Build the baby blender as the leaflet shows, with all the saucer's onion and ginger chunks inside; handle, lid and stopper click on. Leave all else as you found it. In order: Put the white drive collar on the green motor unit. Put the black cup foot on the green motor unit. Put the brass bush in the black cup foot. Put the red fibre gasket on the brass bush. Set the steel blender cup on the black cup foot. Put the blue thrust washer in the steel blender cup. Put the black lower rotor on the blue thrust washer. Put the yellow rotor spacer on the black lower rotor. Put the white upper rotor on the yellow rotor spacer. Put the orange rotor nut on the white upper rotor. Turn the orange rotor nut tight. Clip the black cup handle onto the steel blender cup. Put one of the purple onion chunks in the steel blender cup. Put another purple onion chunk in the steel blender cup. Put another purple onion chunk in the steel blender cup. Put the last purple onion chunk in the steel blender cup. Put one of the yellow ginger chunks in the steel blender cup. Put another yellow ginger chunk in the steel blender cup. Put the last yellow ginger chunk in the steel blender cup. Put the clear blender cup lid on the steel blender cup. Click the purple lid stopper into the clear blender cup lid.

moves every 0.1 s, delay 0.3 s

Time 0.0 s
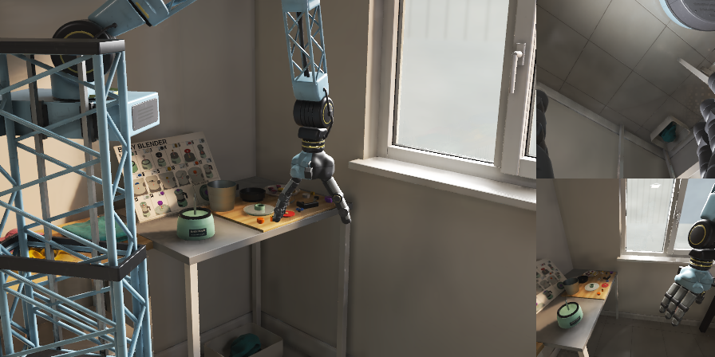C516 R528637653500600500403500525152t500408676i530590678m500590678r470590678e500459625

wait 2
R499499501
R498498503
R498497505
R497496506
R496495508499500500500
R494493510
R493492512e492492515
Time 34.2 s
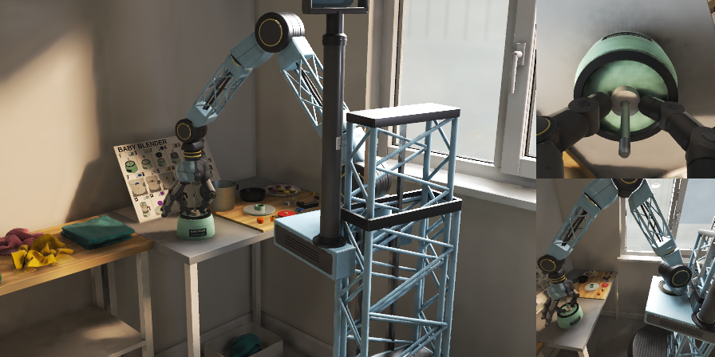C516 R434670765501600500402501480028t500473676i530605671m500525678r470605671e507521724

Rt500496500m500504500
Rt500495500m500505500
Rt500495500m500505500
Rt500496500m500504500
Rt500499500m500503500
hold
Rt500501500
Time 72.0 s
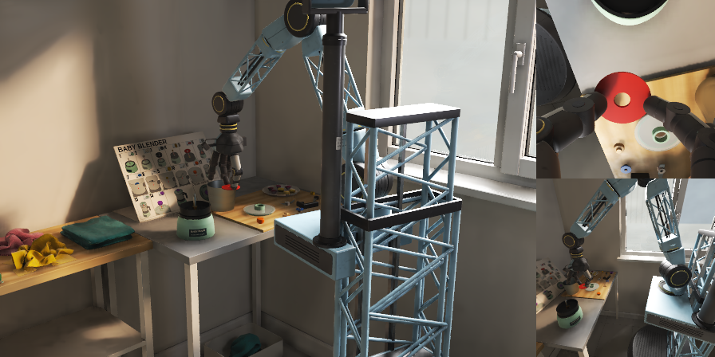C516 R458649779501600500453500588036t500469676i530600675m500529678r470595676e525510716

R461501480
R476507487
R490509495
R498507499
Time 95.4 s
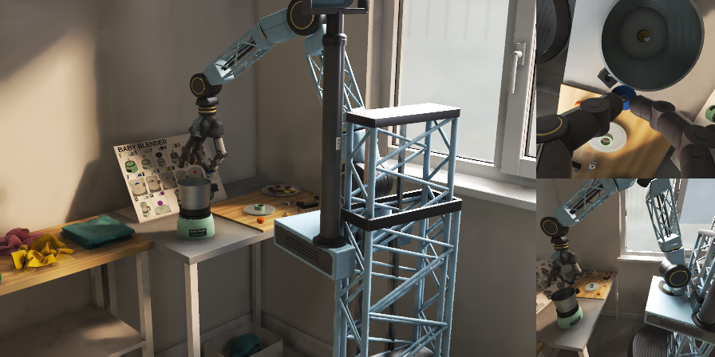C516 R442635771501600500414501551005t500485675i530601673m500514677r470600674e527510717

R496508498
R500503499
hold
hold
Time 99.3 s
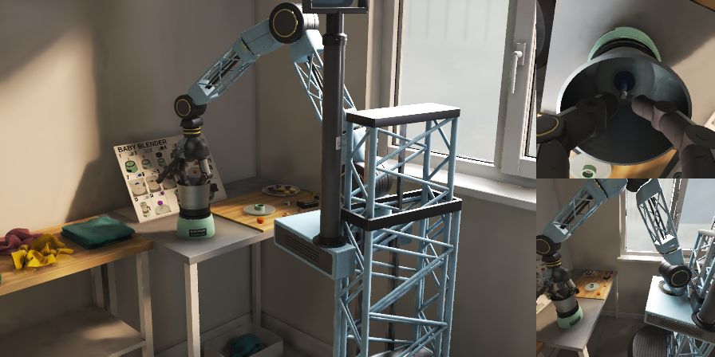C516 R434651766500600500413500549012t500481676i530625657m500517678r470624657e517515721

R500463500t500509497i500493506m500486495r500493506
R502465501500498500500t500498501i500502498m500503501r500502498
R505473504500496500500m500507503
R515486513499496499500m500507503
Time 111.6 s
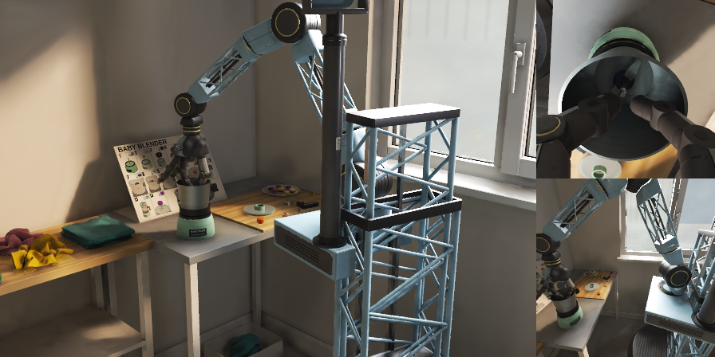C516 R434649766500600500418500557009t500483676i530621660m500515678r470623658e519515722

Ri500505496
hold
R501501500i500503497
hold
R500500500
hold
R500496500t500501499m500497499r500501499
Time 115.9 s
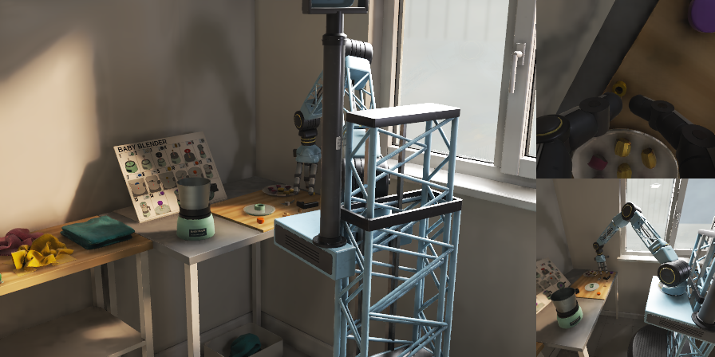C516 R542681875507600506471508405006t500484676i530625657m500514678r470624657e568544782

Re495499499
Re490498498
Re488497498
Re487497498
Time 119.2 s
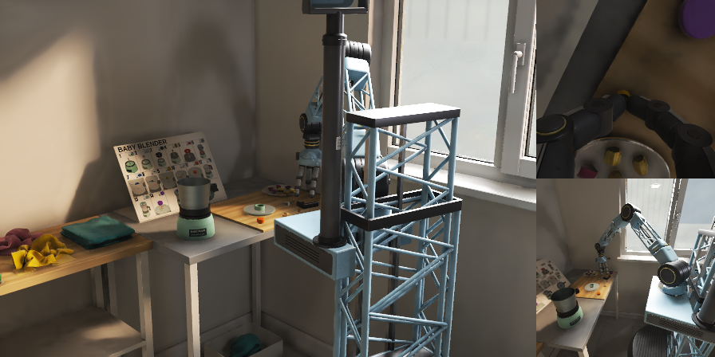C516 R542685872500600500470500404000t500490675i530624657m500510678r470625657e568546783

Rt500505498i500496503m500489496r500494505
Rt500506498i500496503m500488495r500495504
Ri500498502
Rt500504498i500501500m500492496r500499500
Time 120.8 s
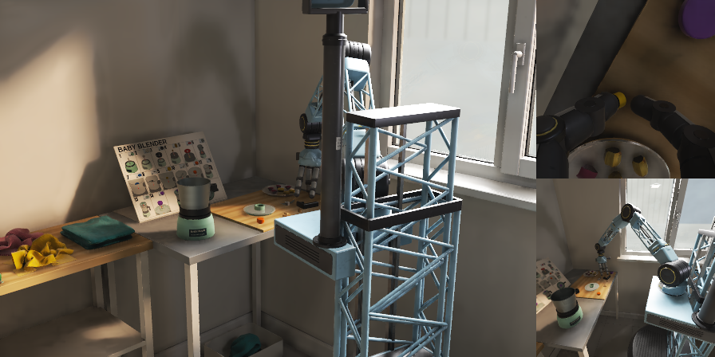C516 R542685872500600500470500404008t500480676i530623659m500512678r470625657e568546783

Rt500504498i500499500r500497502
Rt500507498i500499501m500494497r500497503
Rr500497502
Rr500496503
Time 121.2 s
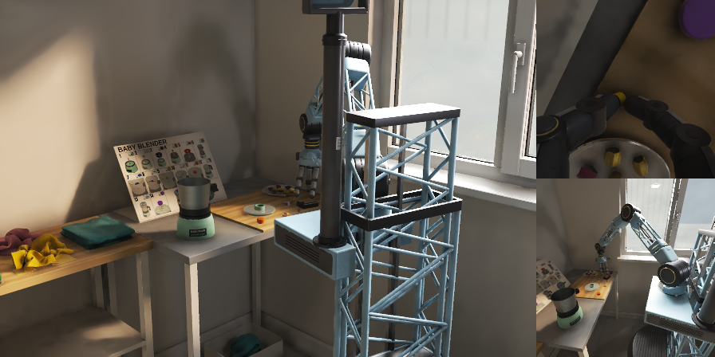C516 R542685872500600500470500404001t500482676i530622659m500506677r470625657e568546783

Rt500503499i500501499
Rm500495498r500497502
Rt500503499i500499501m500493497r500498502
Rm500494497r500498502
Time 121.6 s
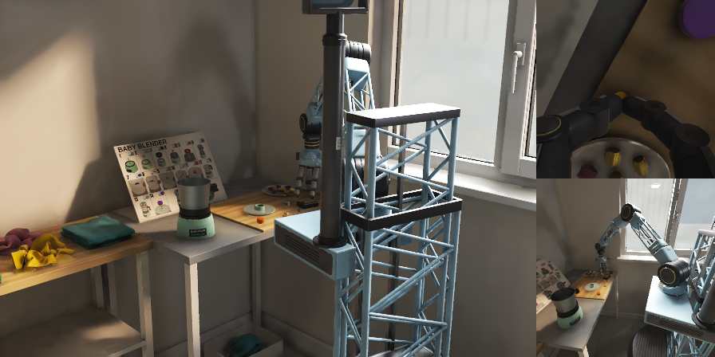C516 R542685872500600500470500404000t500486675i530621660m500505677r470620661e568546783

Rt500501500m500498499r500500501
Rt500499500m500501500r500501499
hold
Rm500501500
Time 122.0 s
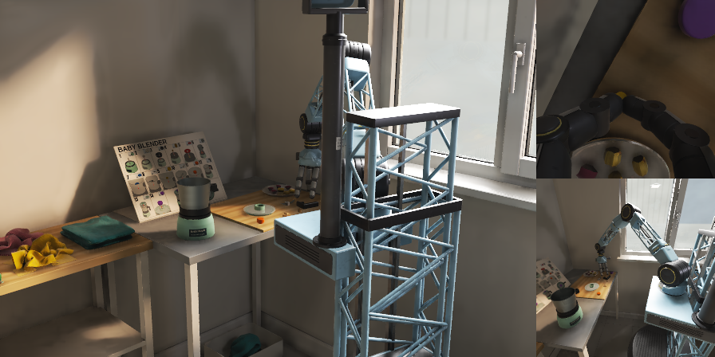C516 R542685872500600500470500404000t500486675i530620661m500505677r470617663e568546783

Rt500498500i500501499m500501500
Rt500496500m500503500
Rt500494501m500504500
Ri500501499
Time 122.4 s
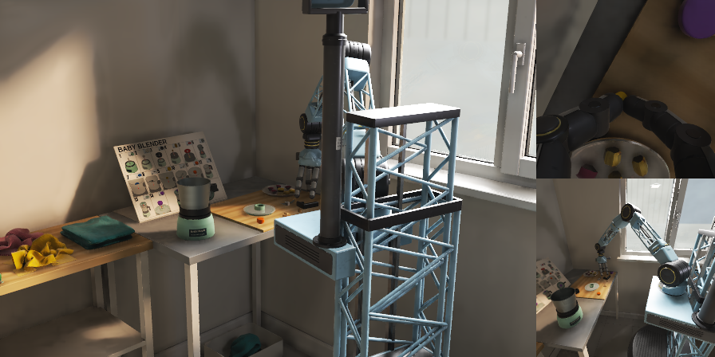C516 R542685872500600500470500404000t500485674i530620661m500507677r470618662e568546783

Rt500495501m500501500
Rt500497501i500506494m500502501r500506495
Rt500502501m500498501
hold
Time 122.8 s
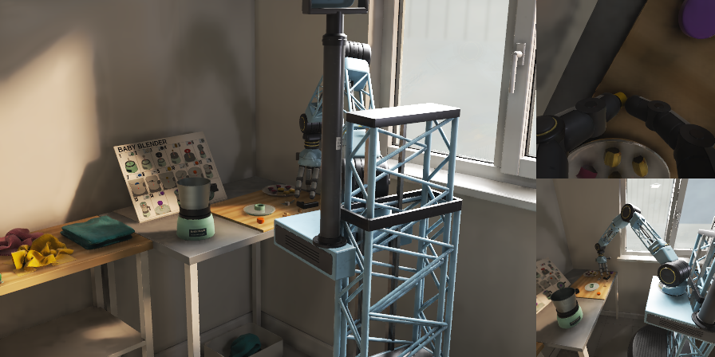C516 R542685872500600500470500404006t500481675i530618663m500510677r470619662e568546784

Rt500504501m500496501
Rt500505500m500497500
Rt500505500
Rt500506500m500499500
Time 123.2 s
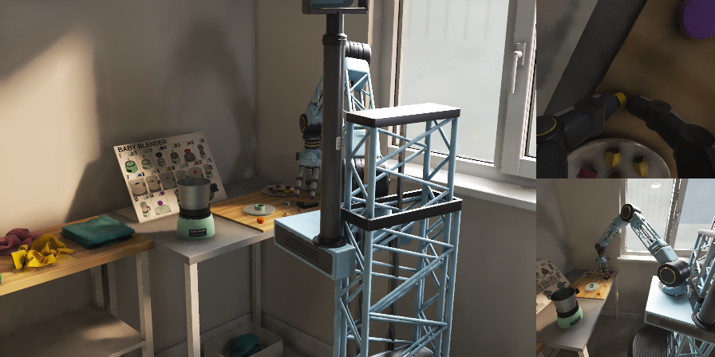C516 R542685872500600500470500404004t500482676i530619662m500509678r470624657e568546784

hold
Rt500506500
Rt500504498m500493497
Rt500505497i500504496m500490495r500497502
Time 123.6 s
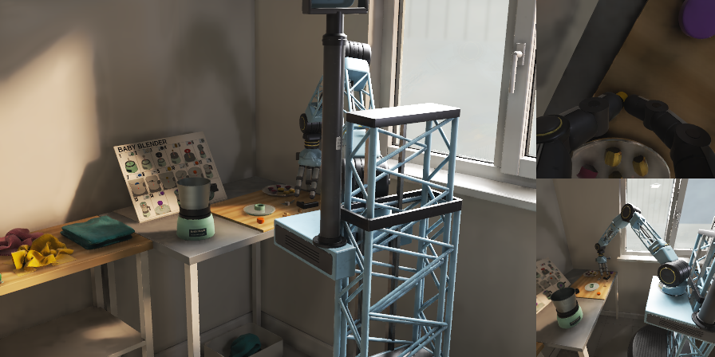C516 R542685872500600500470500404000t500485676i530619662m500509679r470624657e568546783

Rt500505498i500503497m500489496r500496504
Rt500506498i500502498r500495504
Rr500495504
Rt500507497i500503498m500489495
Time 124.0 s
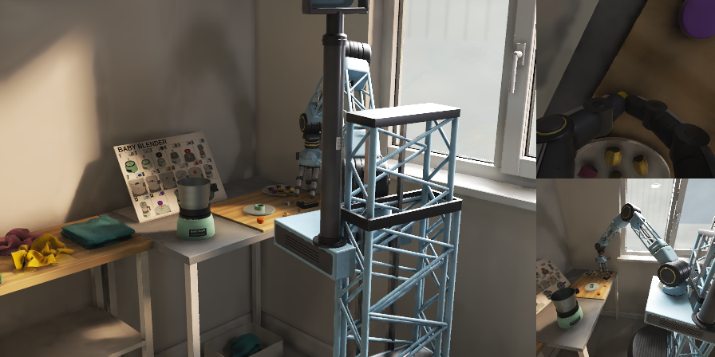C516 R542685872500600500470500404000t500488676i530618663m500507678r470623658e568546783

R500500500m500488495r500497503
Rt500508497i500503498m500487494r500497502
Rt500509496m500486493r500496503
Rt500510496i500499501m500485493r500499501
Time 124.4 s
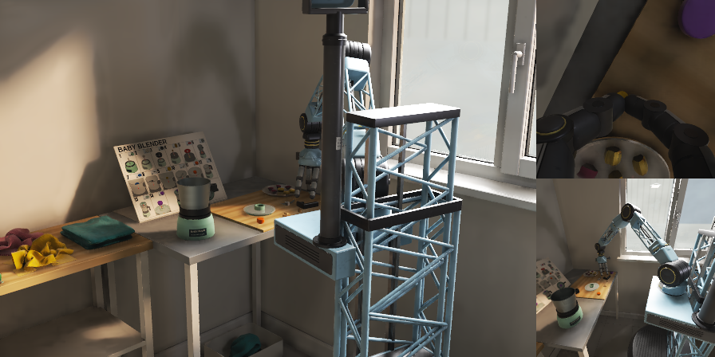C516 R542685872500600500470500404000t500488676i530617663m500506678r470618663e568545783

Rr500498501
R500501500t500505498m500493497r500499500
R500503500t500499500i500501499m500501500r500499500
Rm500502500
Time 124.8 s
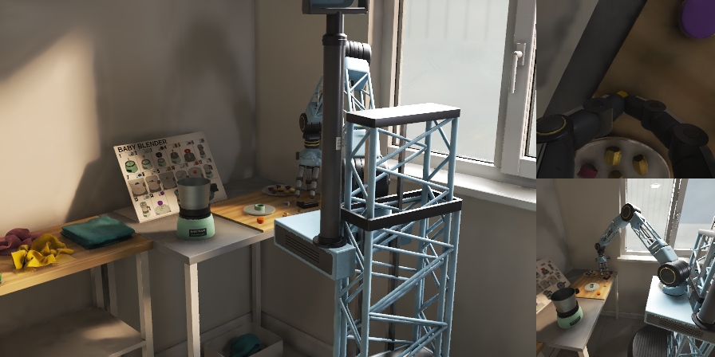C516 R542685872500600500470500404000t500488676i530618663m500506678r470616665e568546783

Rt500498500m500502500
Rt500497500
Rt500496501m500501500r500501500
Rt500492501i500504497m500506500r500502499
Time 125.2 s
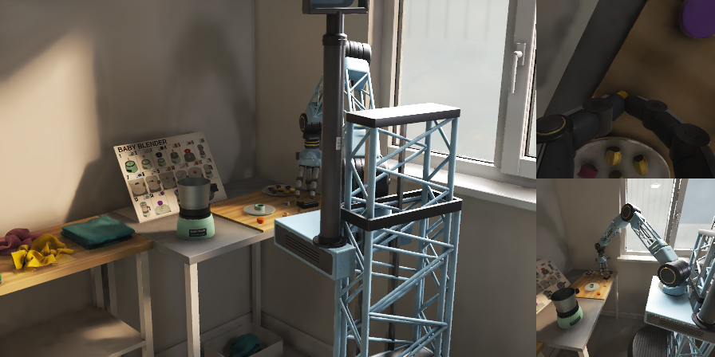C516 R542685872500600500470500404000t500488675i530616664m500508678r470614665e568546783

Rt500490501i500506495m500510500r500506496
Rt500490501m500508500r500507494
Rt500495501i500507494m500501500r500508493
Rt500499500m500495500
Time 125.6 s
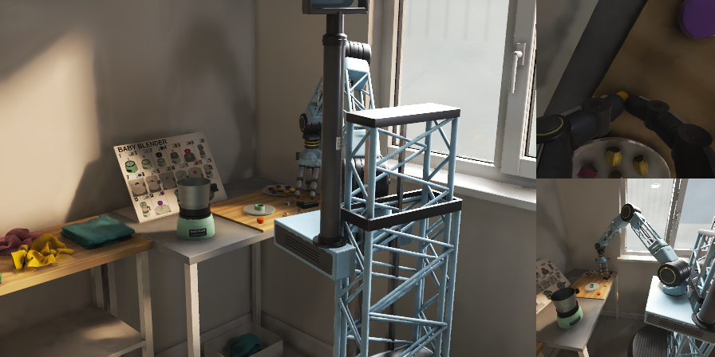C516 R542685872500600500470500404004t500484675i530617664m500511678r470616664e568546784

Rm500495500
Rm500495500
Rm500495500
Rm500495500
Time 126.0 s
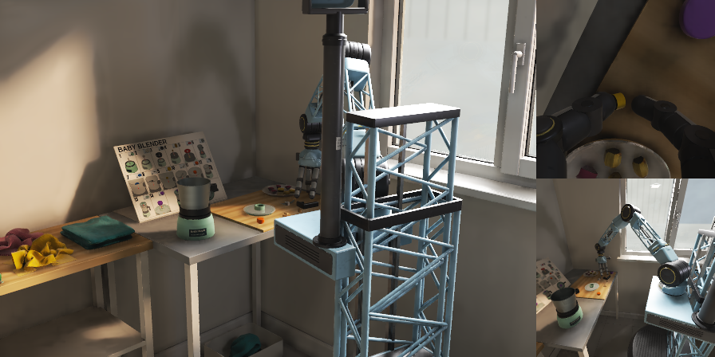C516 R542685872500600500470500404013t500477676i530624658m500514678r470620661e568546784

Rt500505498m500494497r500503497
Rt500514495i500497503m500483491r500501499
Rt500513496i500495504m500485492r500499501
Rt500506499i500495504m500494498
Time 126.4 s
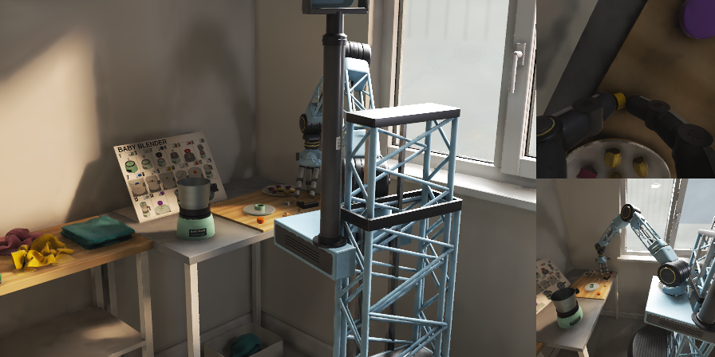C516 R542685872500600500470500404007t500478676i530625657m500508678r470621661e568546784

Rt500503499i500497503
Ri500495504m500494497
Rt500501500m500497499
Ri500499501
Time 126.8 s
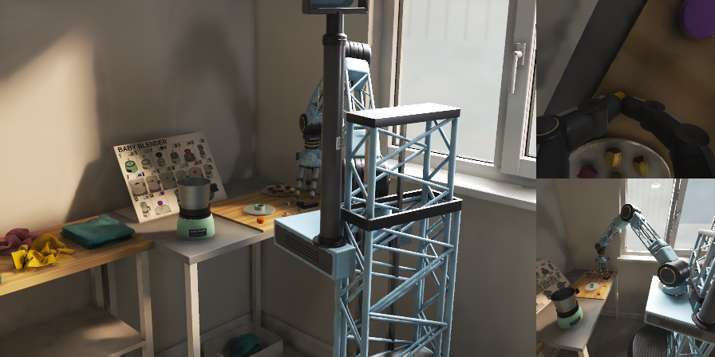C516 R542685872500600500470500404000t500484674i530619661m500504676r470619662e568546784

Rt500501500m500499500
Rt500501500i500503498m500500499
Rt500499500i500501499m500501500
hold
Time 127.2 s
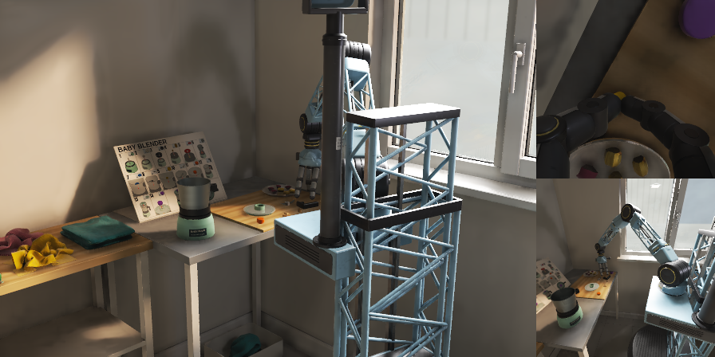C516 R542685872500600500470500404000t500484674i530617664m500504676r470619662e568546783

Rt500498500m500501500
Rt500497500i500503498m500502500
Rt500496500m500503500
Rt500496500i500503498m500503500
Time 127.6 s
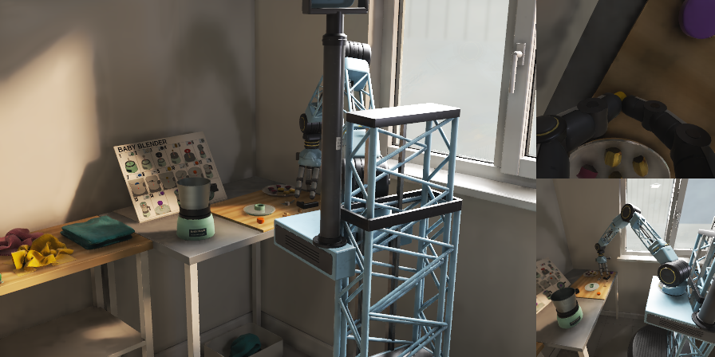C516 R542685872500600500470500404000t500483674i530616664m500505676r470619662e568546784

Rt500496500
Rt500495502i500504497m500506502r500502498
R500499500t500501502i500506494r500505495
R500497500
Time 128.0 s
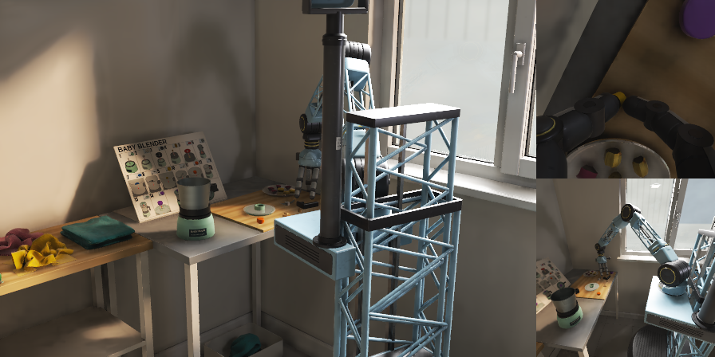C516 R542685872500600500470500404006t500480674i530619662m500509676r470619662e568546784

R500495500t500504501
R500494500t500505500
Rt500505498i500499501m500493497r500504496
Rt500502499i500501500m500501500r500505495
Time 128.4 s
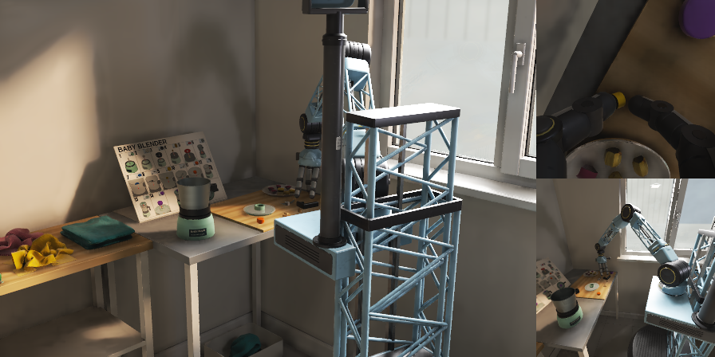C516 R542685872500600500470500404011t500479676i530623658m500513678r470619662e568545783

Rt500501500r500505496
hold
R500499499
Rr500504496
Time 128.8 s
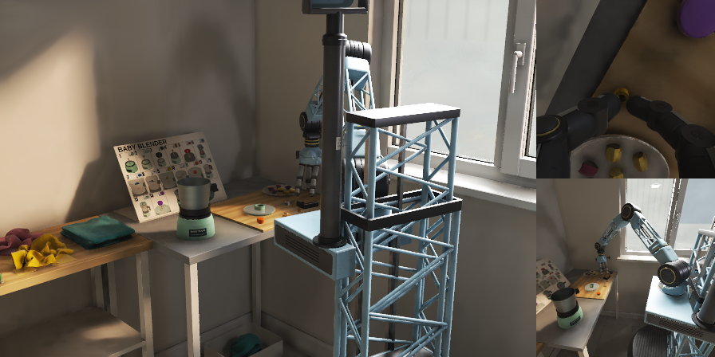C516 R542683872500600500470500404004t500484675i530625657m500511677r470619662e568545783

hold
hold
R500503501r500504496
R500505502t500502500m500499500r500503497
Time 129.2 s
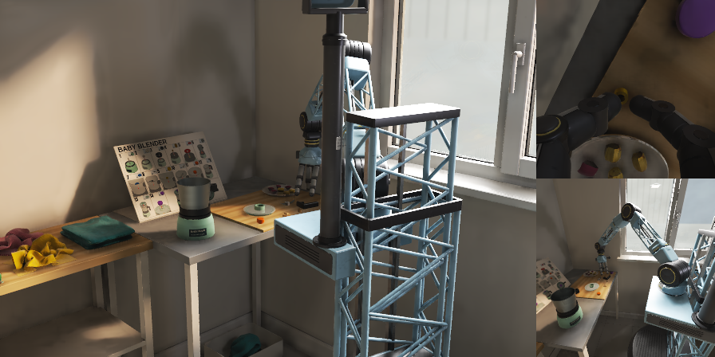C516 R542683872500600500470500404007t500483676i530625657m500514678r470621660e568545783

Rt500505500m500496500
R500502500
Rt500505500m500496500r500504496
Rt500505500m500496500
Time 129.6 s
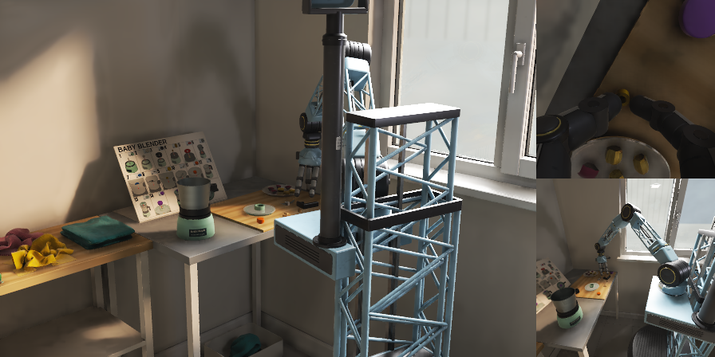C516 R542685873500600500470500404005t500485676i530625657m500513678r470621661e568546784

Rt500501500m500499500
R500500500t500512495i500497502m500482492r500503498
Rt500523488i500494505m500466480r500499501
Rt500530482i500493506m500456470r500495504
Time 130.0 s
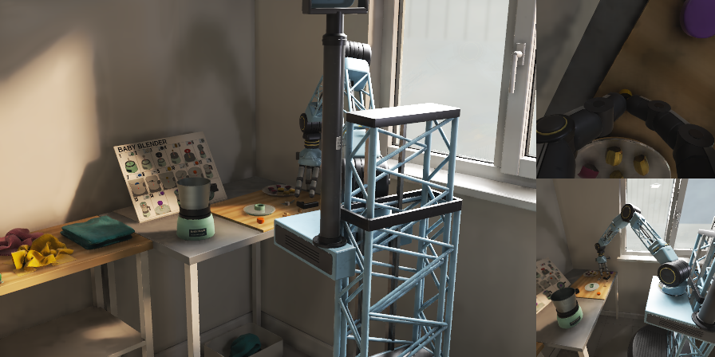C516 R542685873500600500470500404000t500489676i530625657m500510678r470620661e568546784

Ri500492506r500491507
R500496500i500492506r500491507
R500493500i500492506r500492505
R500494500i500492505r500494504
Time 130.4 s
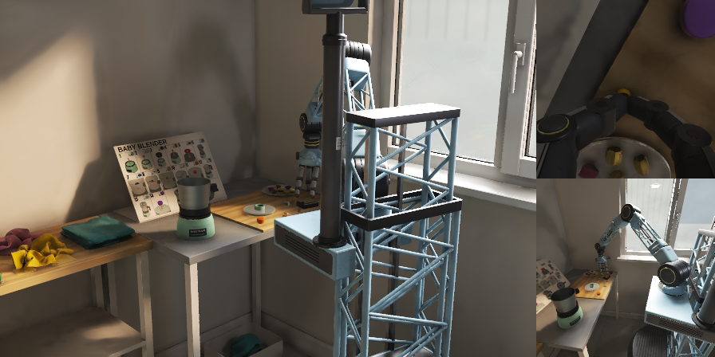C516 R542685873500600500470500404000t500491675i530616664m500508677r470615665e568546784

Ri500492505
Ri500492505r500494504
Ri500492505
R500498500i500492505r500496502
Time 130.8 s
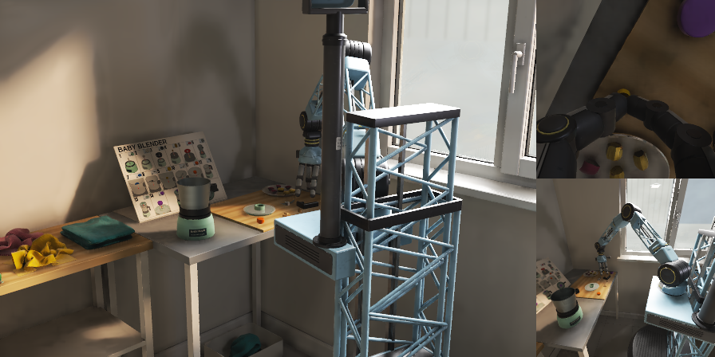C516 R542683873500600500470500404000t500491675i530608669m500508677r470608670e568545783

R500493500i500494503r500499500
R500486499
R500476499r500497501
R498469498i500498501r500496502
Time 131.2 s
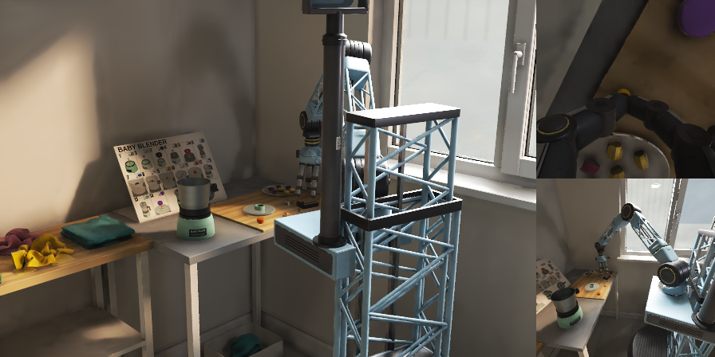C516 R542682873500600500470500404000t500491675i530599675m500508677r470603673e568544782

R490468490i500497501r500495502
R479471480500501500500r500495502
R468473468500505500500
R460474461500510500500r500497501
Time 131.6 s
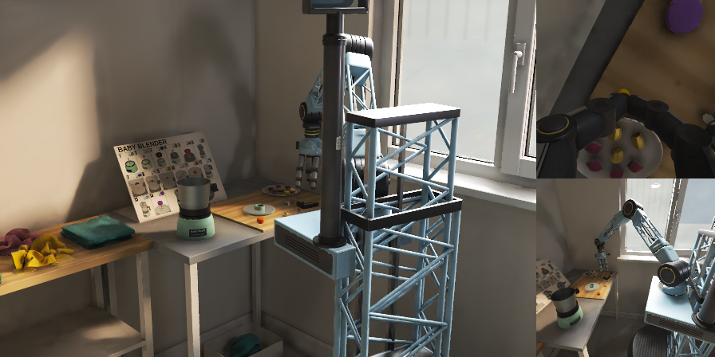C516 R541670871500600500470500404000t500491675i530596676m500508677r470599674e568538777

R456476458499520500500
R455479457499529500500
R456481456499531500500
R455482456500529500500
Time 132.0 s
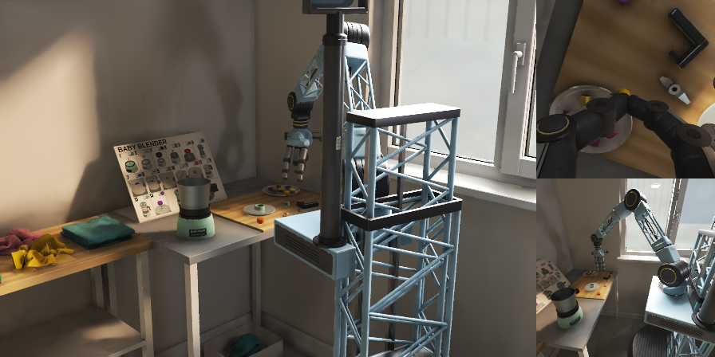C516 R523658853500600501450501413000t500491675i530594676m500508677r470595676e560527764

R455483456500526500500
R455483456499523500500
R455483455499522501500
R455484456499522500500
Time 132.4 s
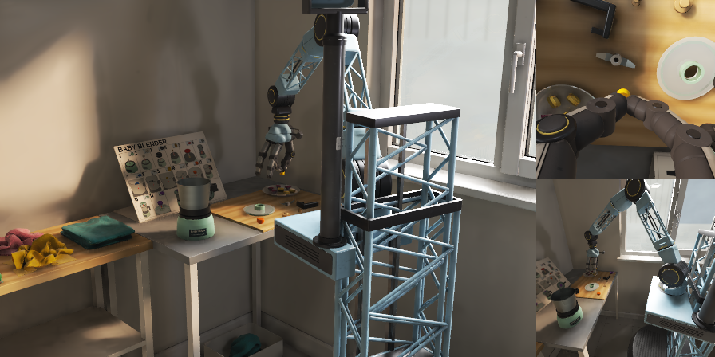C516 R504651834500600501419501441000t500491675i530594676m500508677r470595676e549518750

R454484456499521500500
R454484456499521500500
R455484456500522500500
R455484456500523501500
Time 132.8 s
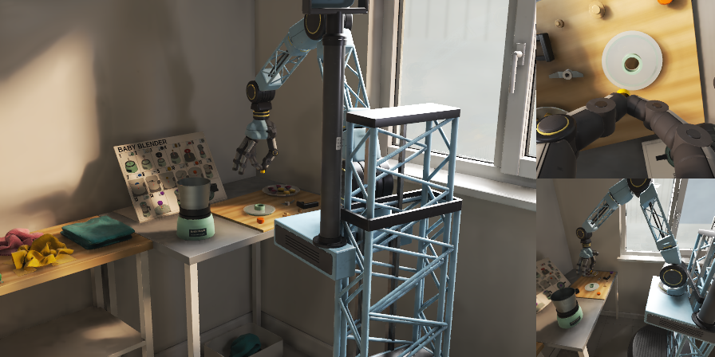C516 R486644818500600500406501466000t500491675i530594676m500508677r470595676e542513737

R454485456500526501500
R455486457499529500500
R458489460499531500500
R462491464500532501500
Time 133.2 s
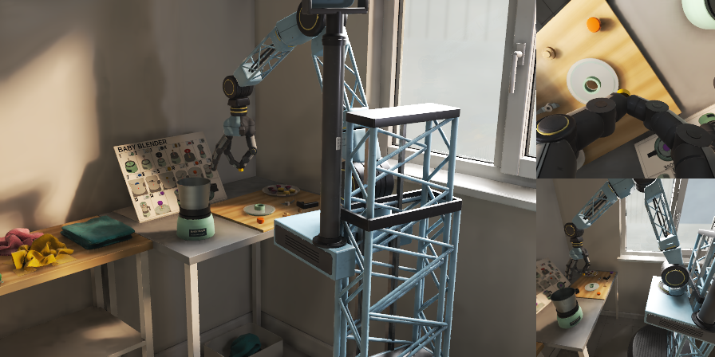C516 R467638799500600501400500500000t500491675i530594676m500508677r470595676e537510726

R464492464500528501500
R460494460499517501500
R459500460499507500500
R463507464500502500500
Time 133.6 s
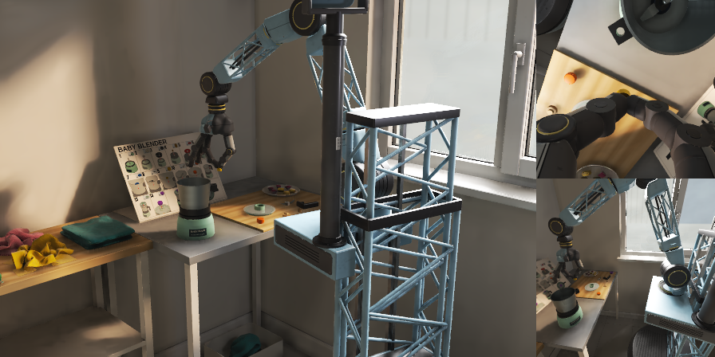C516 R450633782500600501410500543000t500491675i530594676m500508677r470595676e531510720

R473512474
R486515486
R496512496
R500506500
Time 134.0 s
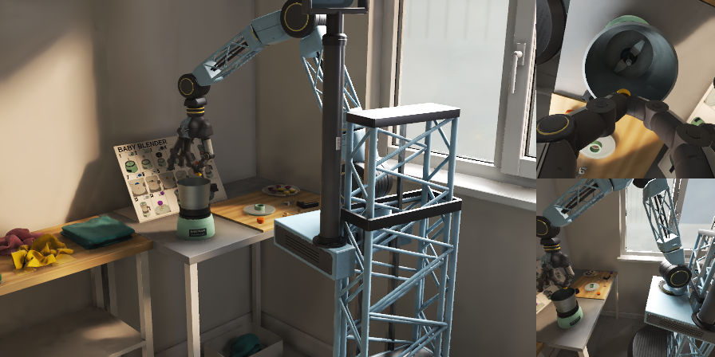C516 R435636767501600500413500549000t500491675i530594676m500508677r470595676e524511718

hold
R500500500
hold
R501503500
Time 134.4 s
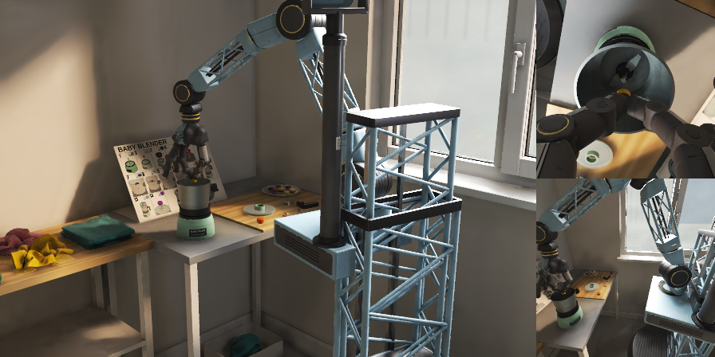C516 R434639766500600500413500549000t500491675i530594676m500508677r470595676e522512718

R500509500
R500516500
R500521500
R500520500
R500514500
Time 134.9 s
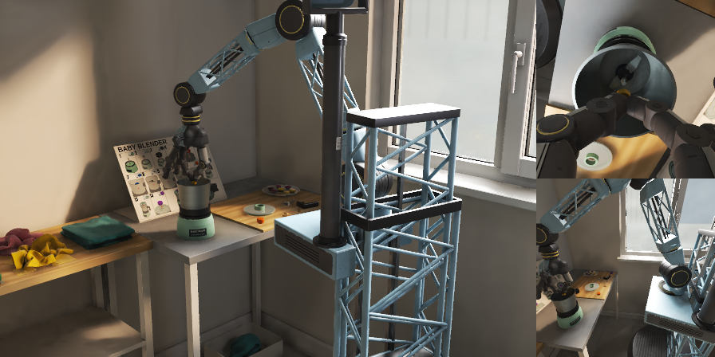C516 R434644766500600500413500549000t500491675i530594676m500508677r470595676e521513719

R501508500
hold
hold
hold
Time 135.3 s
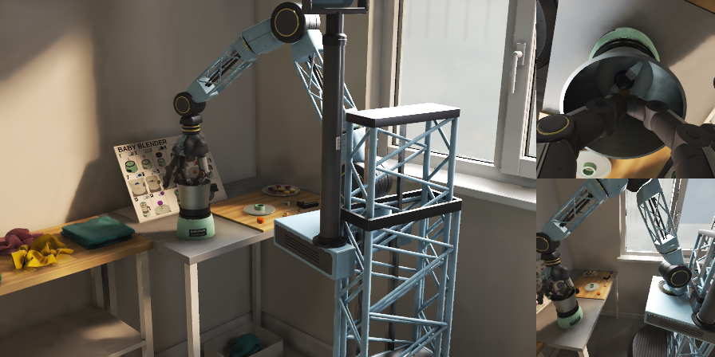C516 R434649766500600500413500549000t500491675i530594676m500508677r470595676e518515721

R500501500
R500502500
R500503500
R500504500
R500504501
R500503501t500528483m500458471
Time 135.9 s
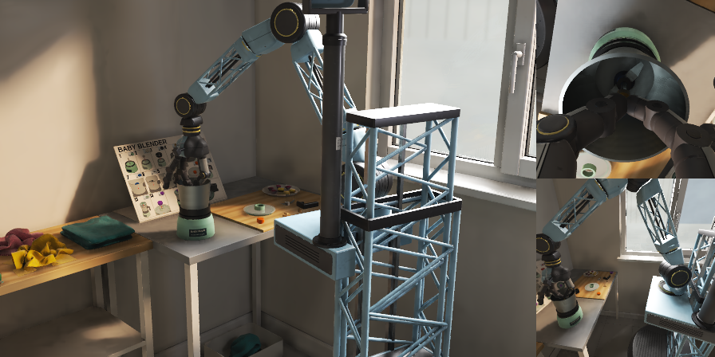C516 R434650766500600500413500549000t500491675i530594676m500508677r470595676e518515721

Rt500520488i500508496m500468480r500508496
Rt500505496i500517491m500489494r500520489
R500500500t500493500i500527483m500505500r500524486
Rt500492501i500522485m500507501r500520487
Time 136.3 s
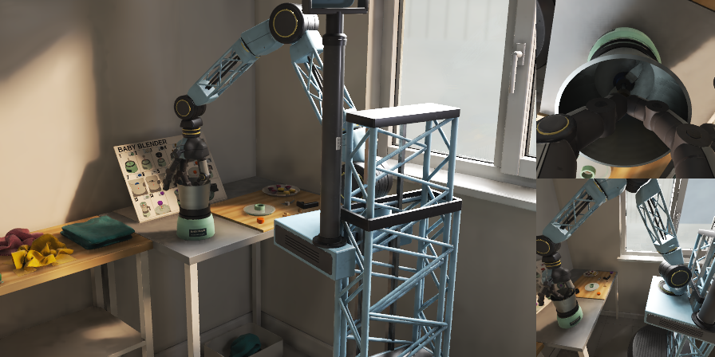C516 R434651766500600500413500549000t500491675i530596676m500508677r470596675e517515722

Ri500514489r500513490
hold
Ri500503497
hold
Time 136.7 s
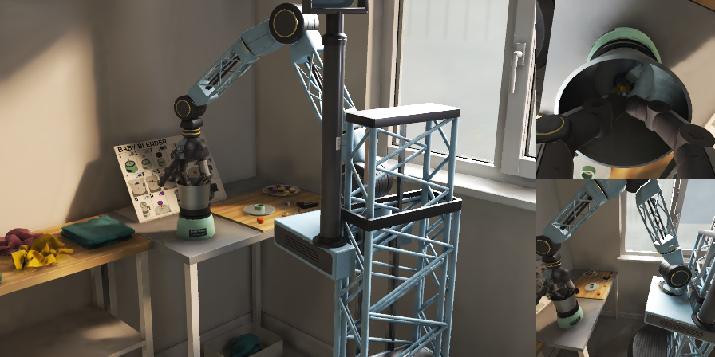C516 R434651766500600500413500549003t500485675i530621661m500512677r470620661e517515722

R500498500
R500496500
R500496500
hold
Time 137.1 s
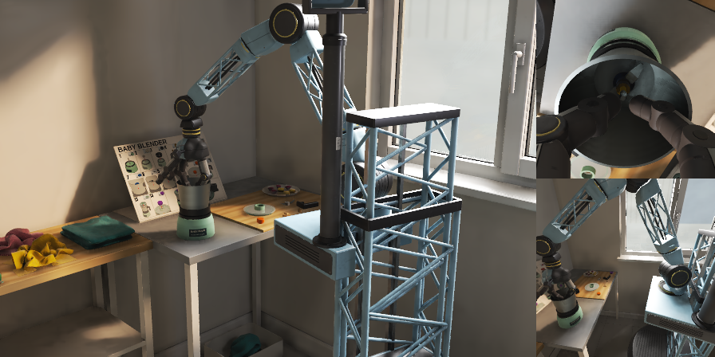C516 R434651766500600500413500549008t500483676i530625657m500514678r470624657e517515722

hold
hold
R500493500
R500484500
R501471500
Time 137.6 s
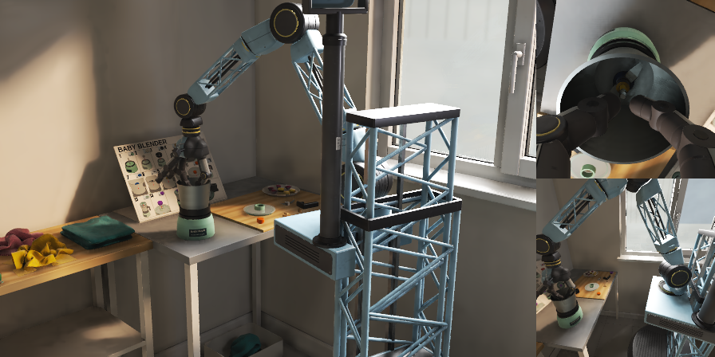C516 R434650766500600500413500549008t500483676i530625657m500514678r470624657e518515722

R501463500
R501466501
R504475504
R513489513
